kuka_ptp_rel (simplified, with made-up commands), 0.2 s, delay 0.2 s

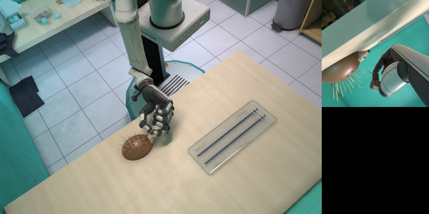R joints 68 46 132 107 104 36, 417 -490 101, 46 -86 20, 86 39 -33, 0, tips 25 59 155, 27 74 157, 9 62 100, -14 58 89, -30 57 80. Torso joints 521. Base. Camera 821 -728 954, -44 34 -83, 73 68 -11

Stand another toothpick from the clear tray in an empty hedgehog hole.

PTP_REL {A1 0.28, A2 0.63, A3 -0.44, A4 -0.40, A5 0.18, A6 0.30}
GRIP(0.6)
SET_middle({middle_x 0.0, middle_y -0.1, middle_z -1.2})
SET_little({little_x -0.6, little_y -0.1, little_z -1.1})
